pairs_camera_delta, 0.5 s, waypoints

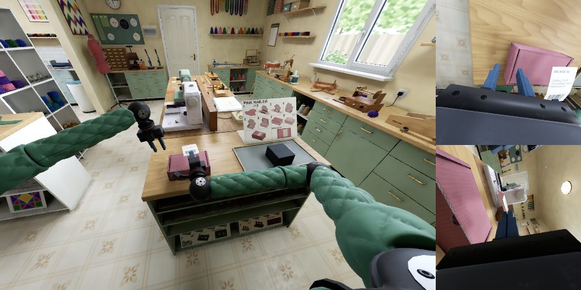R -128 45 710, -30 -58 75, -1 -79 -62, 0. L -302 18 753, 17 77 61, 97 -25 4, 36. Base. Head -14 36. Camera 615, 0 -80 -60

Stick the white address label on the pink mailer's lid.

R: position x=-5 y=+24 z=+16 rotation rx=-1.3 ry=+5.2 rz=+4.5 grip=-1 | L: position x=+0 y=+0 z=+0 rotation rx=+0.0 ry=+0.0 rz=+0.0 | base forward=+0 left=+0 turn_left=+0.0 | head pan=+0.0 tilt=-0.2
